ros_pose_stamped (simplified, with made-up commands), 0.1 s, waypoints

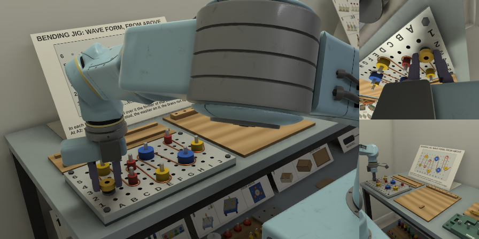R 368 390 45, 0 0 -100, 33 95 0, 26. Camera -156 589 368, 78 -51 -37, -57 -82 -6
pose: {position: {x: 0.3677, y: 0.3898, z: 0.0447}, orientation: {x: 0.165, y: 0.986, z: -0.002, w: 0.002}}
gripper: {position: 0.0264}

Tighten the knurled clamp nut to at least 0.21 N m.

pose: {position: {x: 0.3685, y: 0.3904, z: 0.0474}, orientation: {x: 0.168, y: 0.986, z: 0.000, w: 0.003}}
gripper: {position: 0.0004}
